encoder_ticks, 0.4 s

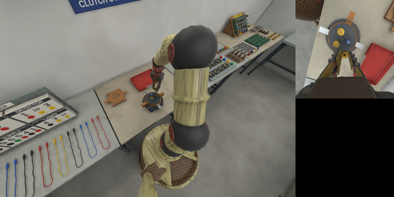R joints 27 0 31 105 1 44 -142, 447 -208 180, 0 1 -100, 90 43 0, 25. Torso joints 253. Camera 32 152 880, 44 -30 -85, -55 -83 0
2354,2042,2406,3244,2054,2551,428,25,253

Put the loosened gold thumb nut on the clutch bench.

2464,2119,2387,3156,2050,2582,800,15,253
